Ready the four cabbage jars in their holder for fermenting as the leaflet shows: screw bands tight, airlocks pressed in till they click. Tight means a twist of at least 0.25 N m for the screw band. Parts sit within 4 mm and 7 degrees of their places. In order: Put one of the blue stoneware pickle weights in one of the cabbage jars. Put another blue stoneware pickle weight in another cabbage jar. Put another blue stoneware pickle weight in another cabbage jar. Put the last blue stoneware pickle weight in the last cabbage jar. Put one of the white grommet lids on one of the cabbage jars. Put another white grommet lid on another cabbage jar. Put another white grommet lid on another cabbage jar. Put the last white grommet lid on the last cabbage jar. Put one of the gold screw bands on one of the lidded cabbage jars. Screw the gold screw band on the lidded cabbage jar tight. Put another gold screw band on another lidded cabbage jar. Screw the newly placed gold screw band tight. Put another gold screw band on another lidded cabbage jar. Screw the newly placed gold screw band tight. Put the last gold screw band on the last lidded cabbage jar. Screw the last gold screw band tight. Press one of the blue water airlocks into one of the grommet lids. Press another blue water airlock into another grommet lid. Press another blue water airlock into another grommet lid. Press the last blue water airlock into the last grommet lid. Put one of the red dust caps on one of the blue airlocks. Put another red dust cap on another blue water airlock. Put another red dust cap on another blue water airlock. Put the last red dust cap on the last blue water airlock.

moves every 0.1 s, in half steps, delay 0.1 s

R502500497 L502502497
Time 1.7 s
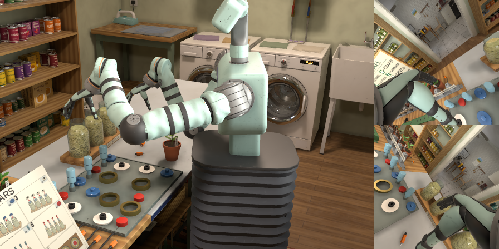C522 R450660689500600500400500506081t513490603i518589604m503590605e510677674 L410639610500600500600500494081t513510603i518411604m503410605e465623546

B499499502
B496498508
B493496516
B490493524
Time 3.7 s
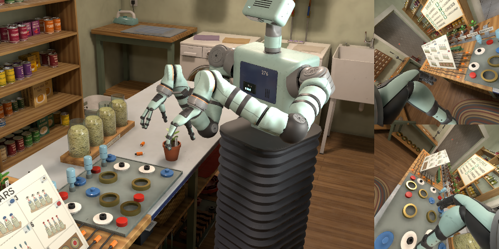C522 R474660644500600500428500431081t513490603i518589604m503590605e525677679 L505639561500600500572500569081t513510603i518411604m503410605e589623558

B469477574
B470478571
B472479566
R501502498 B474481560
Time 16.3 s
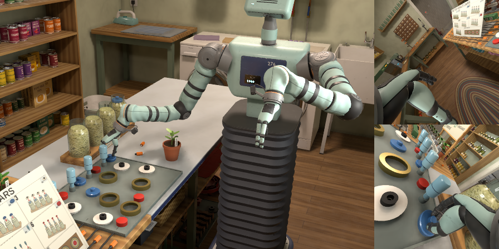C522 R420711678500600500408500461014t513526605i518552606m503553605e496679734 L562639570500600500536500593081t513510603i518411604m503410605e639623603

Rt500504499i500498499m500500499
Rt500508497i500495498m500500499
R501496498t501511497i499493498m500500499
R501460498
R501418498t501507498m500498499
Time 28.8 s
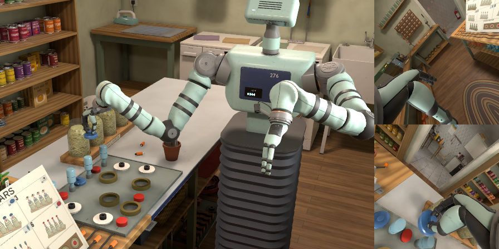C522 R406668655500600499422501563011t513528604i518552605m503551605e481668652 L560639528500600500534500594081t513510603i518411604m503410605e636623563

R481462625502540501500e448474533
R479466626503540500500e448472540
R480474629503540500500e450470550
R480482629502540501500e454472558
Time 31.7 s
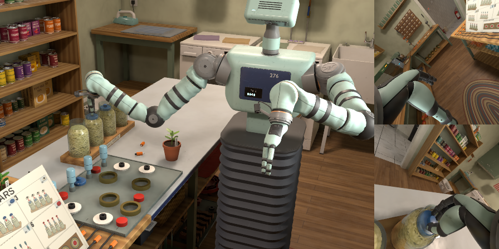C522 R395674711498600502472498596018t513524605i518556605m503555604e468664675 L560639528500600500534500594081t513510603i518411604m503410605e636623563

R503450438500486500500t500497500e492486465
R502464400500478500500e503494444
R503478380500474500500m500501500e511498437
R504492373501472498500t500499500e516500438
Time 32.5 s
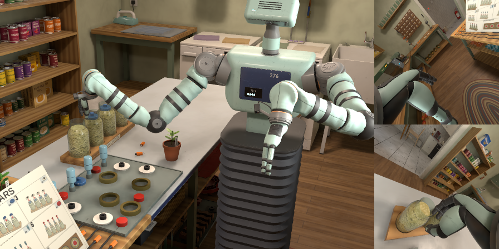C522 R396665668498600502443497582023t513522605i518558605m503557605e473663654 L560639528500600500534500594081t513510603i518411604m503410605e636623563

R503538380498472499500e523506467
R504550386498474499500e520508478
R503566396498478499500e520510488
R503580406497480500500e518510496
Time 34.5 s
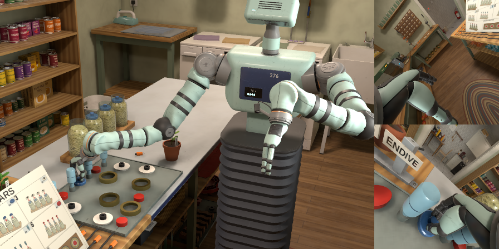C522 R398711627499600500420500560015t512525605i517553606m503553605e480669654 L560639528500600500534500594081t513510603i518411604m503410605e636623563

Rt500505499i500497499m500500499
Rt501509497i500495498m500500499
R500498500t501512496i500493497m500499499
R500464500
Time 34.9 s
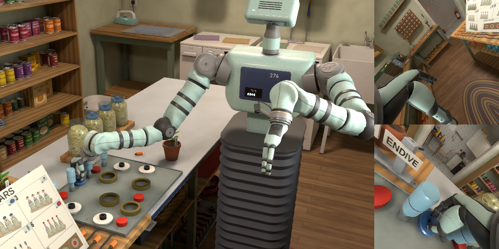C522 R398711627500600499420500560012t513528604i518552605m503552604e480669654 L560639528500600500534500594081t513510603i518411604m503410605e636623563

R502422501t501507498i500494498
R501390508i499493498m500497499e496488482
R498372522500502500500t501508498e486478479
R493376548501506498500t501509497i499492497e480476484
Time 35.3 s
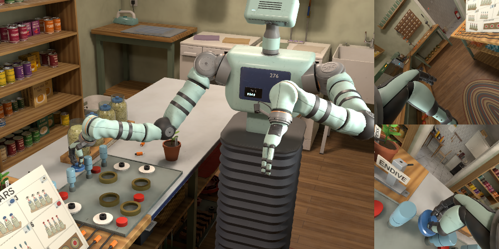C522 R397689629499600499420500560011t512528604i518552605m503551604e480666650 L560639528500600500534500594081t513510603i518411604m503410605e636623563

R486390576501508498500t501510497e473476499
R481410602503508500500
R478426618503510500500i500492498
R478440625500512500500t502510497
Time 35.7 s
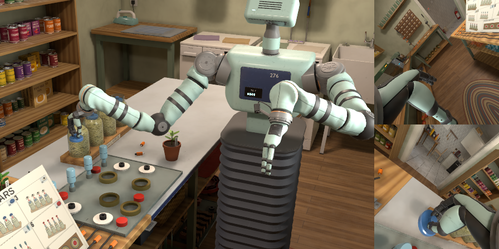C522 R393668650500600499424500565011t512528604i518551605m503551604e473662653 L560639528500600500534500594081t513510603i518411604m503410605e636623563

R478452628500512500500
R476464631503512500500e460484563
R476478624503510500500e467488571
R485512587502508501500e487502558
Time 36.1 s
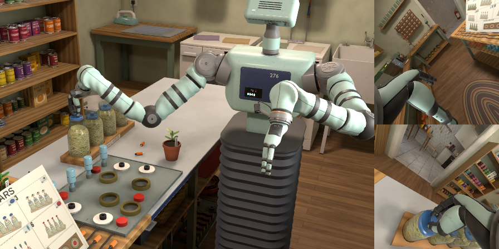C522 R387660678500600499430501571011t512528604i518551605m503551604e464658665 L560639528500600500534500594081t513510603i518411604m503410605e636624563

R495540545
R499534517
R502512504
hold
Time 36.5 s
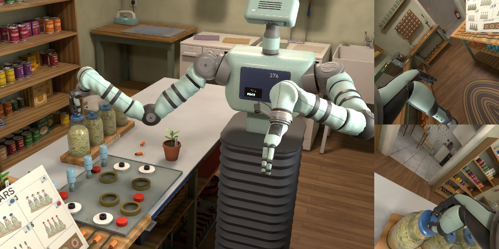C522 R385666684500600499431500573011t512528604i518551605m503551604e466661670 L560639528500600500534500594081t513510603i518411604m503410605e637623563

hold
R501504496
R502510494
R502518494
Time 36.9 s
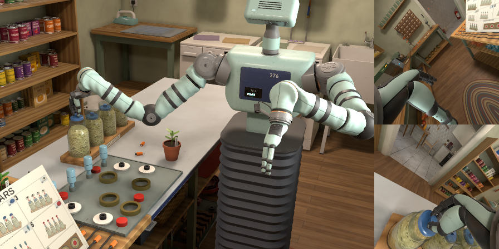C522 R385667684500600500431500573011t512528604i518551605m503551604e466661670 L560639528500600500534500594081t513510603i518411604m503410605e636623563

R502526497
R503530500
R502530501
R500522500
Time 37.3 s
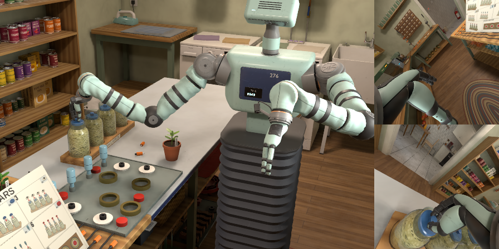C522 R385673684500600500431500573011t512528604i518551605m503551604e468664672 L560639528500600500534500594081t513510603i518411604m503410605e636623563

R501512498t502508498i499494498
R504506498t501503500i500498500m500499500
R504502498t500499500i500501500m500501500
Rt500499500i500501500m500502500
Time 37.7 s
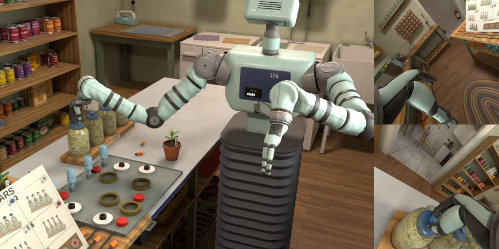C522 R386675683500600500431500573013t513526605i518552606m503551605e469664672 L560639528500600500534500594081t513510603i518411604m503410605e636623563

Rt500498500i500502500m500503500
Rt500498500i500502500m500503500
Rm500503500
R502494497m500503501
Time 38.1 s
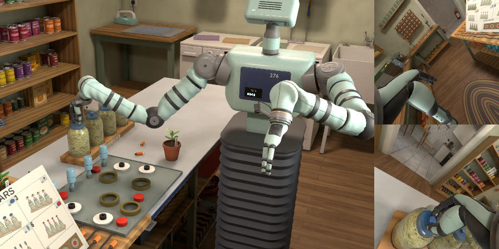C522 R386675683500600500431500573017t512524605i518554606m503553604e469664672 L560639528500600500534500594081t513510603i518411604m503410605e636623563

R503466492500498500500m500504501
R505440478500490500500t500498500i500502500
R512448433500472500500t500494500i500506500m500506501e496488469
R518472390500454500500m500504501e510502465
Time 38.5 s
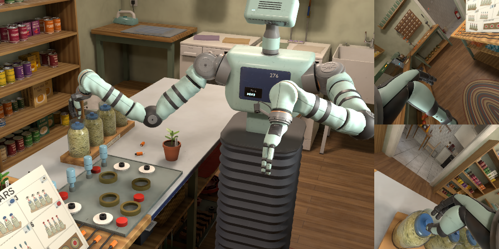C522 R387666676499600500424500565022t512522605i518556606m503557605e467662667 L560639528500600500534500594081t513510603i518411604m503410605e636623563

R522498369500446500500m500503500e522512466
R521516364500444500500e524516473
R520530365500444500500e520516480
R520538368498444499500e518514486
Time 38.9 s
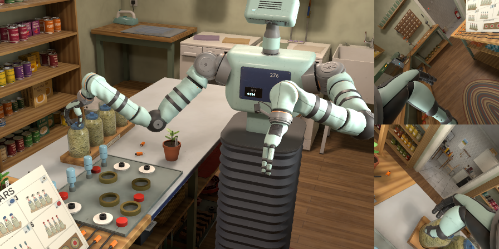C522 R391668648499600501404499529029t512518605i518560606m503560605e472665661 L560639528500600500534500594081t513510603i518411604m503410605e636623563

R522540369498444499500e513510490
R522544369498444499500
R522550372497446500500
R522554372497446500500
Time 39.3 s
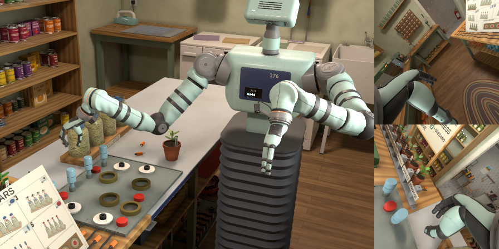C522 R396677619500600501401500488029t512518605i518560606m503560605e474666659 L560639528500600500534500594081t513510603i518411604m503410605e636623563

R521558374497446500500
R520562378497448500500
R519568382498450499500
R519574392498454499500
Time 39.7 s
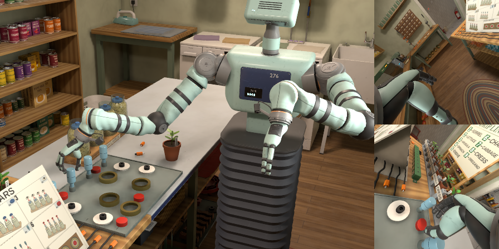C522 R400690592500600501413501451030t512518605i518560606m503560605e472662653 L560639528500600500534500594081t513510603i518411604m503410605e636623563

R514572424497468500500
R509564456496482502500
R505538481497490500500
R504514495
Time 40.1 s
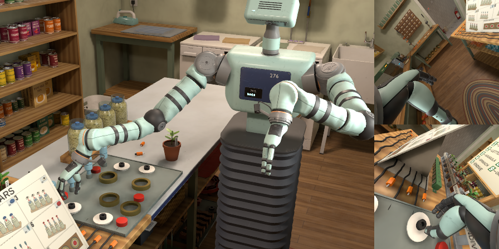C522 R402702581500600501422501437030t512518605i518560606m503560605e471657648 L560639528500600500534500594081t513510603i518411604m503410605e636623563

hold
hold
R502524501499500502500
R502542501
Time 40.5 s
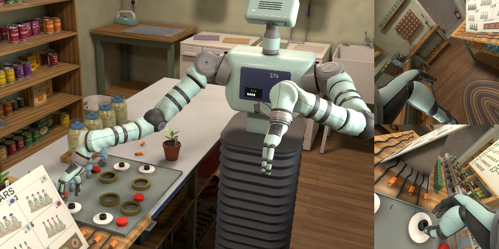C522 R402704581500600500423500437030t512518605i518560606m503560605e471658648 L560639528500600500534500594081t513510603i518411604m503410605e636623563

R502544501
R502536501t500505500i499495500m500497500
R503522500t500507500i499493500m500495500
R503510500i500493499
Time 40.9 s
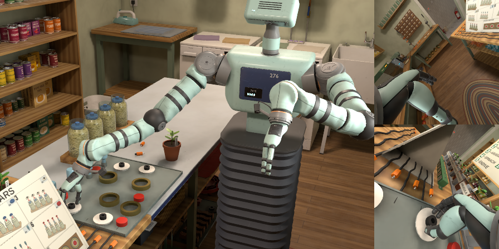C522 R402712581500600500423500437024t512521605i518557606m503558605e471657647 L560639528500600500534500594081t513510603i518411604m503410605e636623563

R502506501t500506500i500495499m500495500
Rt500501499i500498499m500498500
Rt501505499i500496499m501500500
Rt501509497i500493498m501499499
R502498501t501512497i500491498m500498499
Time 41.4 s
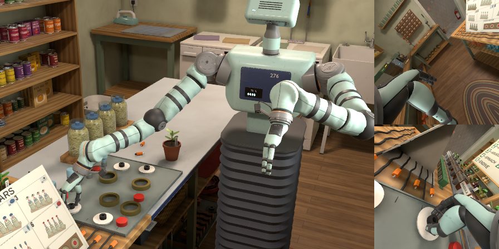C522 R402712581500600500423500437019t513523605i518554605m503555605e471657647 L560639528500600500534500594081t513510603i518411604m503410605e636623563

R500470503i499492498m500498499
R501434508
R499404527499502502500
R496392550500504500500
